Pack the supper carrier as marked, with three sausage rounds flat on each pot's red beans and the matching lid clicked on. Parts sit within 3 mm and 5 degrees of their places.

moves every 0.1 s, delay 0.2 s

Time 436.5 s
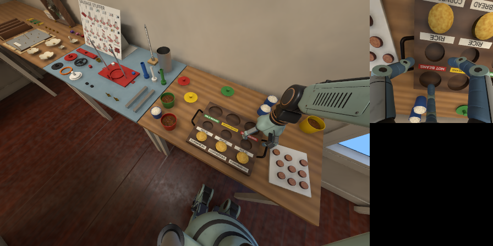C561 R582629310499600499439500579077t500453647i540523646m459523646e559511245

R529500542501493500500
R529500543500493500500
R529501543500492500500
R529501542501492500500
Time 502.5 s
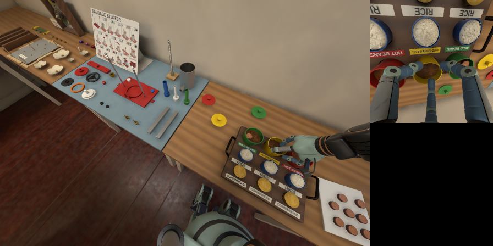C561 R603626288489597520453478585040t500472647i524514646m476514646e561507233

R538501462495500497500
R538501462495500497500
R538501463495500497500
R538502463495500497500
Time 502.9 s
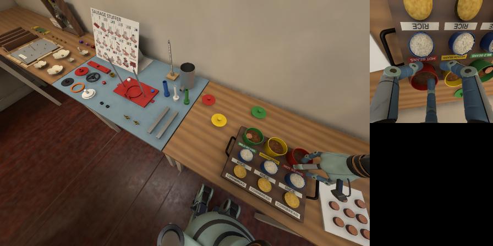C561 R619626271493599513452485586040t500472647i524514646m476514646e565507231

R538503462495500497500
R538504462495500497500
R537505463495500497500
R534508466495500497500
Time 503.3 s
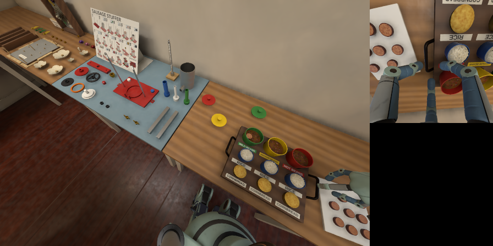C561 R635627254496600507452492587040t500472647i524514646m476514646e572509231

R528510472496500498500
R519511482497500498500
R510511491
R504507497
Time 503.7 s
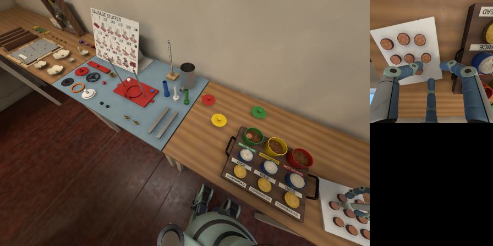C561 R648630241499600502452498587040t500472647i524514646m476514646e582513230

R501502499
hold
hold
R499509499499500500500
R499519499
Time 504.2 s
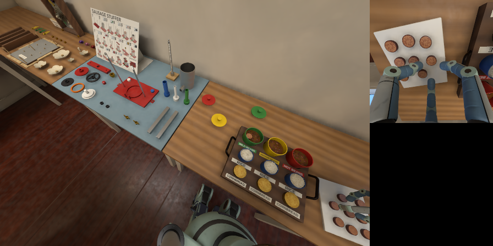C561 R650633239500600500452499587040t500472647i524514646m476514646e585514229

R500525499
R500525500
R500519500
R500512500
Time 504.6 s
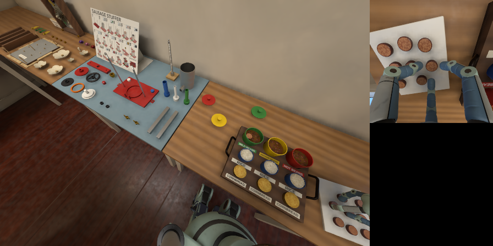C561 R650641239500600500452500587040t500472647i524514646m476514646e588517230

hold
R499502500
hold
R500500500
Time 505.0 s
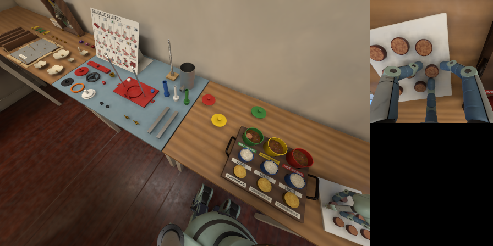C561 R650645239500600500451500587040t500472647i524514646m476514646e592519231

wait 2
Rt500506500i496497500m504498500
Rt500501500i499499500m501499500
Rt500505498i494497498m506497498
Rt500506498i491495497m509495497
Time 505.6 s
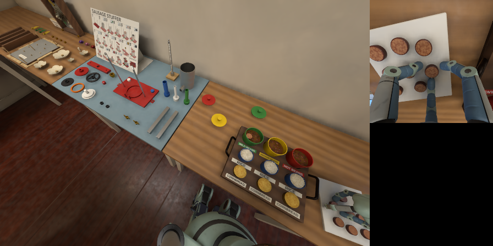C561 R650645239500600500452500587038t500473646i524514646m476514646e592519231

R500498500
R500490500t500501502i503502502m497502502
R499480501t500499500i500500501m500500501
R494469506499500499500t500503498i495497498m504498498
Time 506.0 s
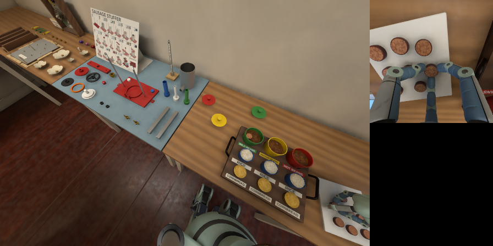C561 R650645239500600500452500587026t500478645i518510645m482510645e591519231

R488462513t500506498i492495497m508495497
R479465522498500499500t500505499
R478478522t500500502i501501502m499500502
R488490513499499500500t500497501i502501502m497502502
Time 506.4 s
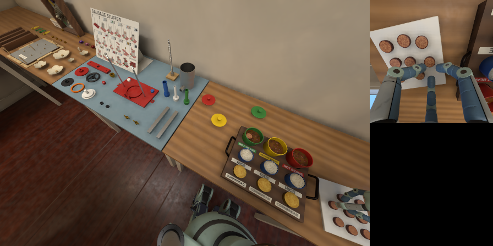C561 R647633242501600499452501587020t500481644i515509644m485509644e582513230

Rt500497502i504502503m496502503
Rt500501500i500500501m500500501
Rt500505499i495497498m505497498
Rt500501500i499500500m501500500
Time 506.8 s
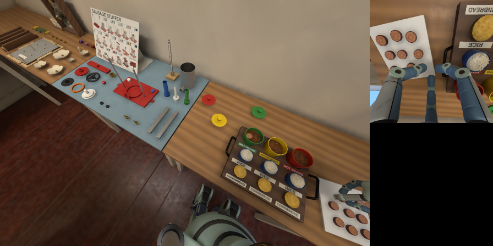C561 R642627247502600497451504587021t500480646i515509646m484509646e575510231

R500500500i502501501m499501501
Rt500498501
hold
hold
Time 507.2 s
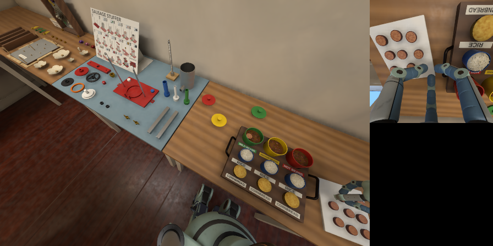C561 R642627247502600497451503587018t500482646i514508646m486508646e575510231

hold
R506500494t500493500i506504500m493504500
R512501487501500501500t500491500i508505500m491505500
R517506482502500501500t500492500
R518512481502501501500
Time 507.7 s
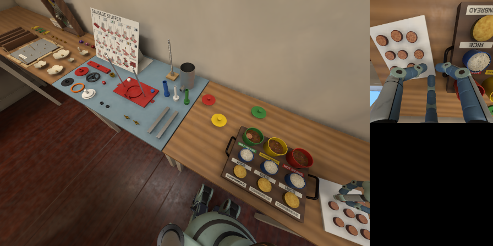C561 R643627246502600497451503587023t500480646i517510647m483510647e576511231

R512513487
R505512493
R501507498
R500503500
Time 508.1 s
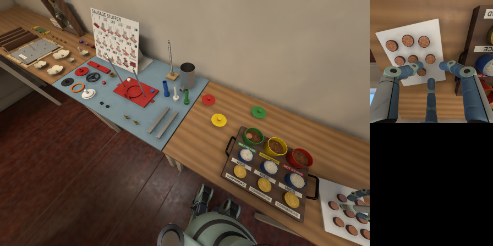C561 R649631239500600500452500587040t500472646i524514647m476514647e583513229

hold
hold
R499509500501500500500
R499518500
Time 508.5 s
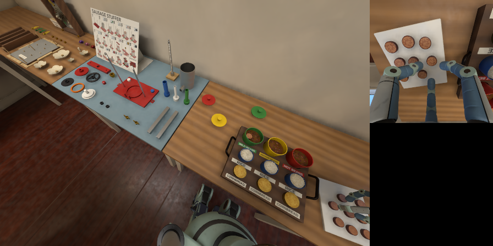C561 R649633239500600500452500587040t500472646i524514647m476514647e584514230

R500524500
R500525500
R500520500
R500512500
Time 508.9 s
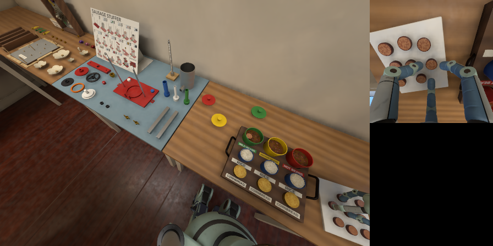C561 R649639239500600500452500587040t500472646i524514647m476514647e588516230

R499506500
hold
hold
hold
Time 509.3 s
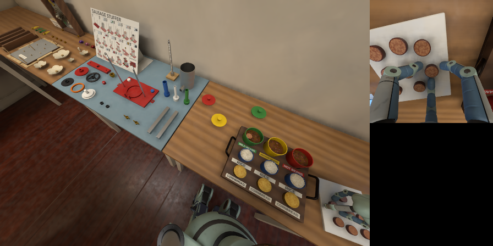C561 R649645239500600500452500587040t500472646i524514647m476514647e591519231

Rt500505500i495497500m504498500
hold
Rt500505500m504498500
Rt500505500i495497500m504498500
Rt500505500m504498500
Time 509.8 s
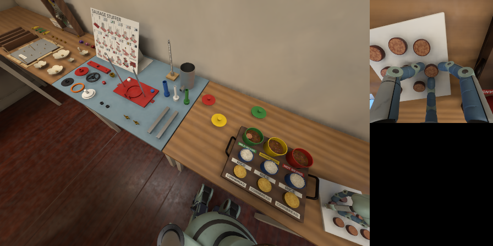C561 R649645239500600500452500587032t500476646i520512647m478512647e591519231

Rm504498500
Rt500502499i496497498m504498498
Rt500505497i491495495m508495496
R500496500t500506497
R500486500i492496496
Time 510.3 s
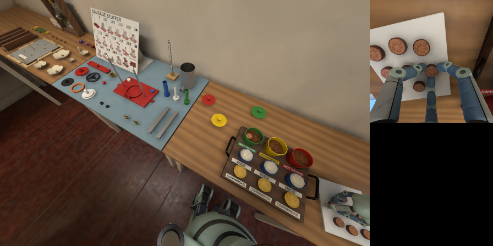C561 R649645239500600500452500587027t500479647i518511647m481511647e591519231

R497474503i493496497
R492464508499500500500
R484463517498499499500m507497497
R476470526497500499500
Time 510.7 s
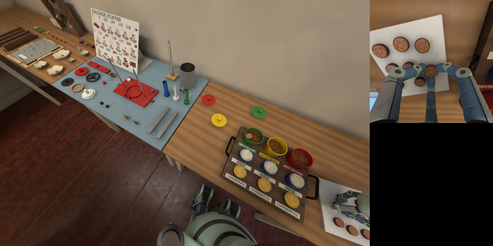C561 R649639239500600500452500588025t500480646i517510646m481510646e587516231

R469479533497500499500
R466488536497500499500
R464495537497500499500
R464498538497500499500
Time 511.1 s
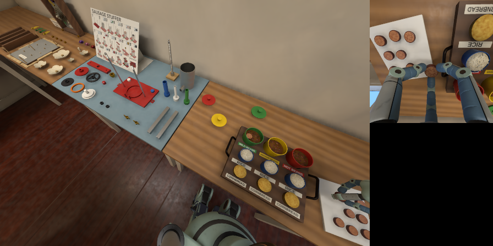C561 R639626250502600497451504587025t500480646i517510646m481510646e573510231

R464500538497500499500
R465500537497500499500
R464500538497500499500
R463500539498500498500
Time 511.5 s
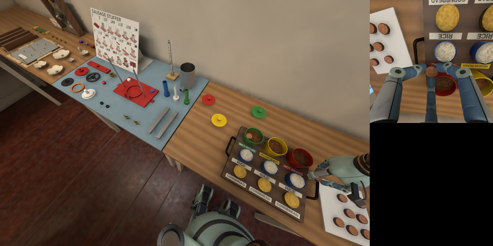C561 R624625266505600491452510587025t500480646i517510646m481510646e565508233

R465501538498500498500
R464500538497500499500
R464500538497500499500
R465501538497500499500
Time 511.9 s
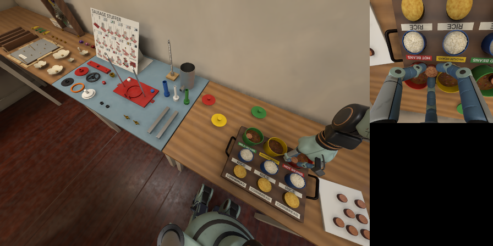C561 R608625283508599487452515586025t500480646i517510646m481510646e562508237

R466501536498500499500
R470500531498500499500
R476500525
R484500517499500500500
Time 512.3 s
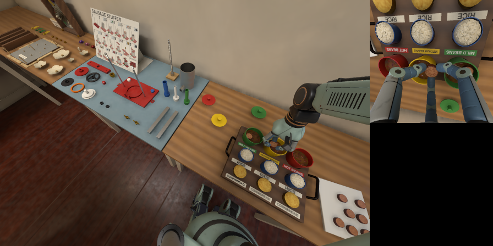C561 R593625299510598482452521586025t500480646i517510646m481510646e560511246

R492500509
hold
hold
R500500500
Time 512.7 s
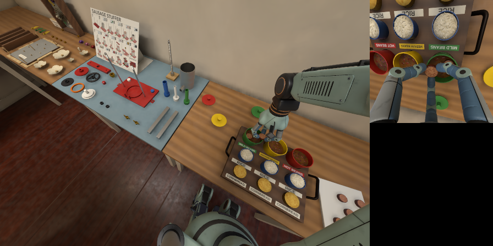C561 R585625307511597480453523585025t500480646i517510646m481510646e559514251

hold
R500503500
R500508501499500499500
R500512501498500499500
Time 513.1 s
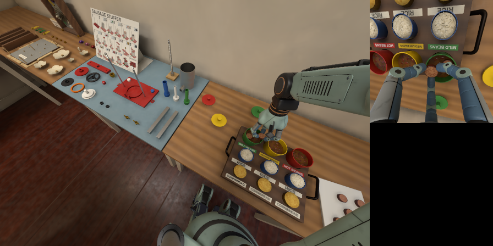C561 R585625307511597480453522585025t500480646i517510646m481510646e559514251

R499515501
R499514500
R500509500
R500505500
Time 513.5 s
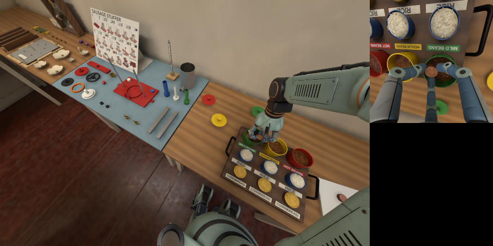C561 R585631307512597479453524585025t500480646i517510646m481510646e560516255

hold
hold
hold
Rt500503499i497498499m503498499
Rt500501500i499500500m501500500
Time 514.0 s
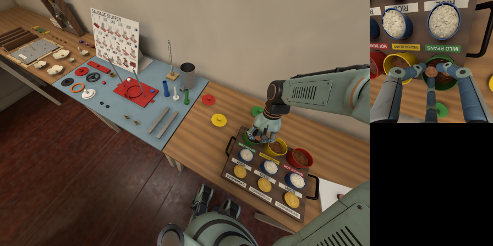C561 R585632308512597479453524585025t500480646i517510646m481510646e560517256

Rt500498500i502501500m498501500
Rt500496500i503502500m496502500
Rt500493500i506503500m495503500
hold
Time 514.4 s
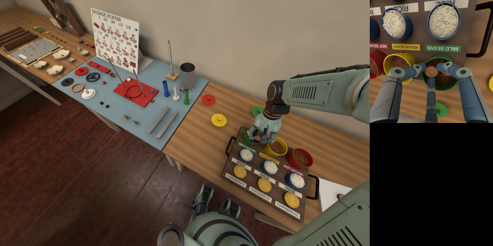C561 R585632307512597479453524585029t500478647i519511647m479511646e560517256

hold
hold
R500498500
R500493500
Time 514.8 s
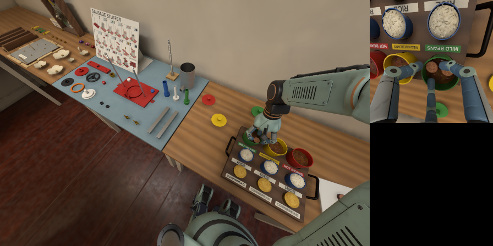C561 R585632307512597479453524585040t500472647i524514647m476514647e560517256

R500489500
R500487500
R500489500
R500494500
